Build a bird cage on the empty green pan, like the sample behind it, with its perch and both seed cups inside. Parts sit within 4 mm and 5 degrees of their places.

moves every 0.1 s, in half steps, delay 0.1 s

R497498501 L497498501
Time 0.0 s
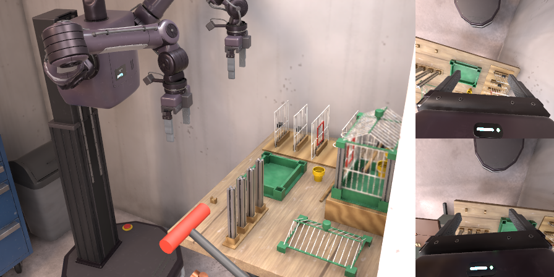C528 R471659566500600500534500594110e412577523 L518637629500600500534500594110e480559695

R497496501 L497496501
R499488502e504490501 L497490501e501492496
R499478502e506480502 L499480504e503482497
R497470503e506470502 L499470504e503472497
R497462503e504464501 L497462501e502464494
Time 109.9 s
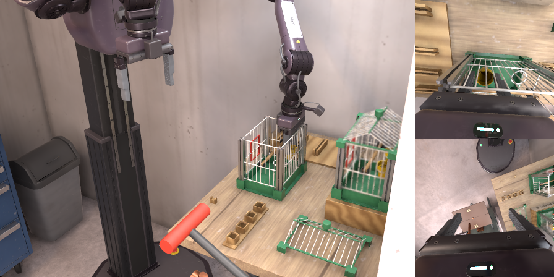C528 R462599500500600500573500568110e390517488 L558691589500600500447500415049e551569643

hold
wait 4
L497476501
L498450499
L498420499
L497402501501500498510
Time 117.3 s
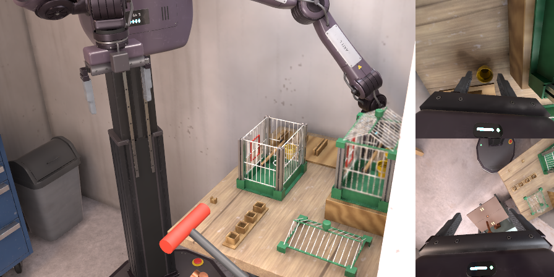C528 R449600482500600500588500547110e376517489 L620707590500600500427500432058e569580604

hold
hold
hold
hold
hold
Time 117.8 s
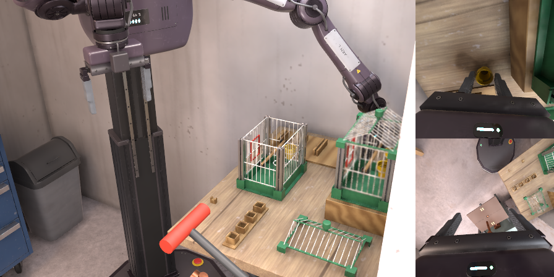C528 R449600482500600500588500547110e376517489 L620709590500600500427500432039e568582603

hold
L498498499500500500494
hold
hold
hold
L497478501
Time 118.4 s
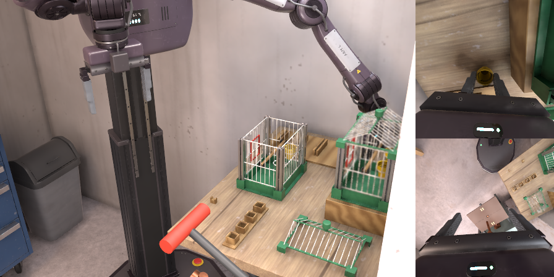C528 R449600482500600500588500547110e376517489 L620709590500600500427500432039e568582603

L494456506501498498500
L476430522500490500500e516434570
L456410533500484500500
L434406532500480500500
L413414519499478502500
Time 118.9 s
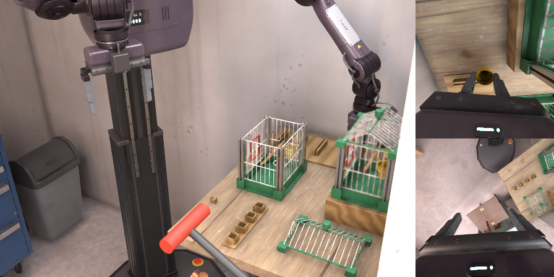C528 R449600482500600500588500547110e376517489 L614693595501600500433501426039e571567618

L408420493499482502500
L408426465501490503500
L409428449502496501500
L411428443500496500500
L408430451499494502500
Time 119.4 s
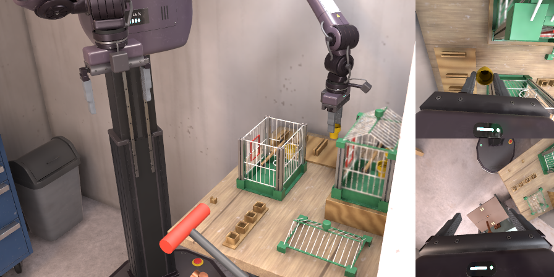C528 R449600482500600500588500547110e376517489 L590671588501600500442501419039e565554639

L404434460501494503500
L396446464500494500500
L393462467500494500500
L399480469
L410496472
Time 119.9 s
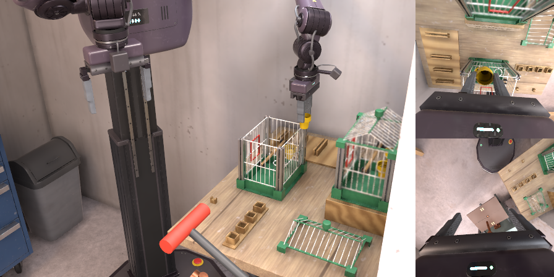C528 R449599482500600500588500547110e376517489 L563657577501600500447501416039e564552642

L425506477
L442512484
L459516491
L472516496
L486508498
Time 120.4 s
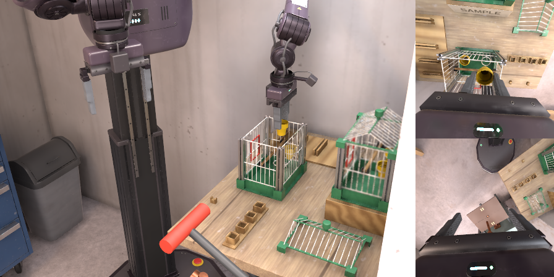C528 R449600482500600500588500547110e376517489 L547660572501600500447501416039e568556634

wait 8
L497500501
hold
hold
hold
L497502503
L497508503
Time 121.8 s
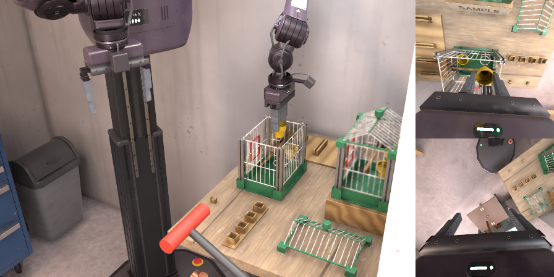C528 R449600482500600500588500547110e376517489 L546661571501600500446501416039e568557633

L497520503
L497536501
L497554501
L500564500
L503568499e512520462
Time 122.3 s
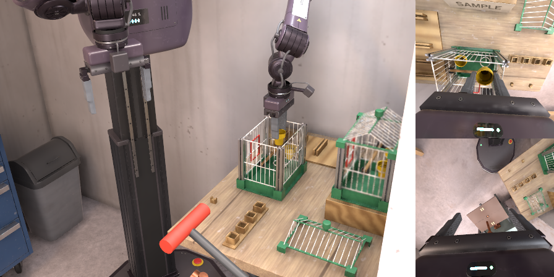C528 R449600482500600500588500547110e376517489 L546669572501600500447501415039e569559629

L503566499
L503554499
L497544503
L497534501
L497526501
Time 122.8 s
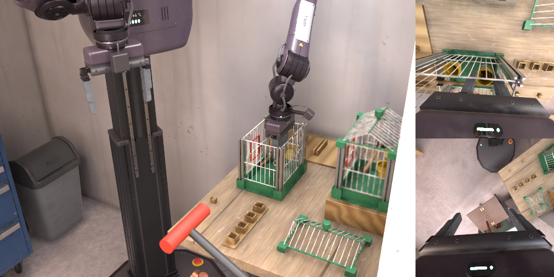C528 R449600482500600500588500547110e376517489 L547686571501600500446501416039e571565621

L497518501
L497510501
hold
L497500501500498500500
hold
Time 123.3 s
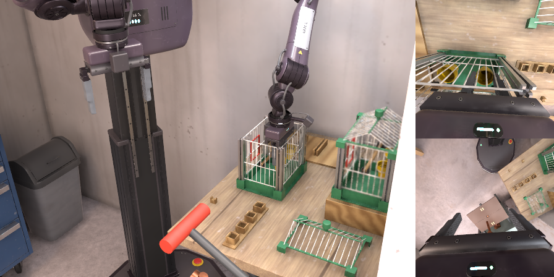C528 R449600482500600500588500547110e376517489 L547691571501600500446500416039e571567619

hold
L497498501500500500510
L497496501
hold
hold
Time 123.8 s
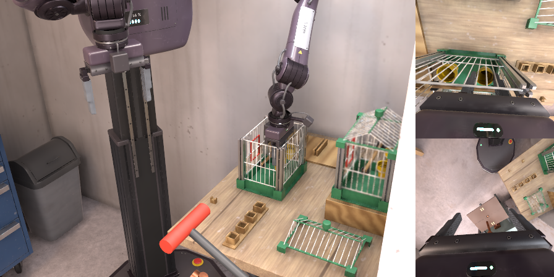C528 R449600482500600500588500547110e376517489 L547691571501600500447500415039e571567619

hold
hold
L500498500
hold
hold
hold
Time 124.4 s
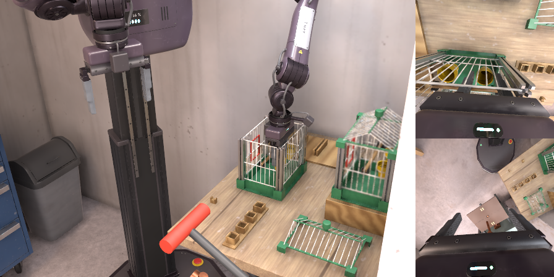C528 R449600482500600500588500547110e376517489 L547691571501600500447500415049e571567619

L497480501
L497454501
L497424501
L498402499500500500494
L500408485
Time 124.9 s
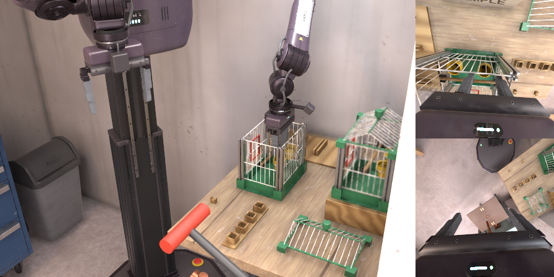C528 R449600482500600500588500547110e376517489 L547678571501600500447500415049e571563624

L507426463
L517458426
L524488394500502500500e520516401
L526512380
L526530382
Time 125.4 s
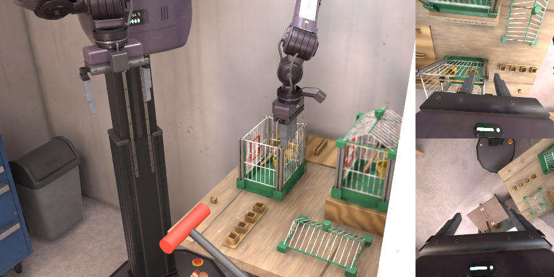C528 R449600482500600500588500547110e377517489 L551666552500600500446500416043e573561617

L521546391
L522552396500500500500
L525554399
L527552398
L531546405
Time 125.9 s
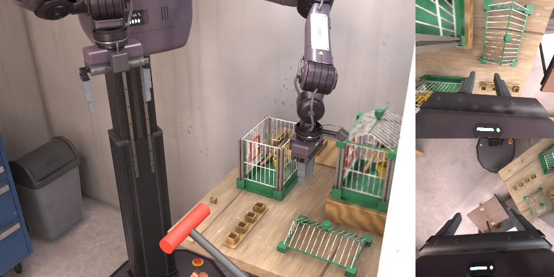C528 R449600482500600500588500547110e376517489 L559680522500600501446500416043e570571587

L532538418498502499500
L531530434
L525526451
L518524470
L512522483
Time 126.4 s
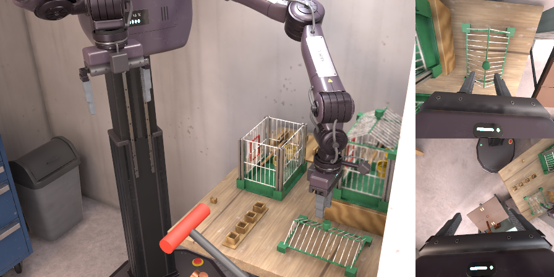C528 R449600481500600500588500547110e376517489 L567690502499600500446500416043e558578565

L504512493
hold
hold
hold
hold
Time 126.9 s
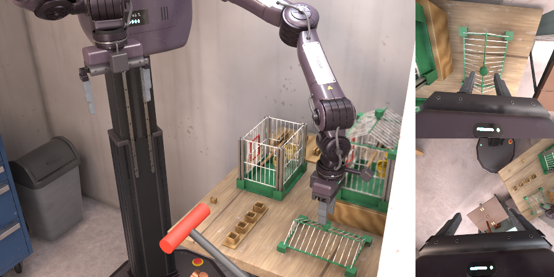C528 R449600482500600500588500547110e376517489 L568692500500600500446500416043e554581561

hold
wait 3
L498498506
hold
L499496504
hold
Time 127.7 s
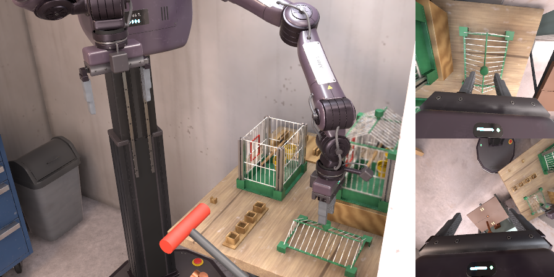C528 R449600482500600500588500547110e376517489 L568692500500600500446500416043e555581561

L499498502
hold
L501506503
L505516504500498500500
L503524503
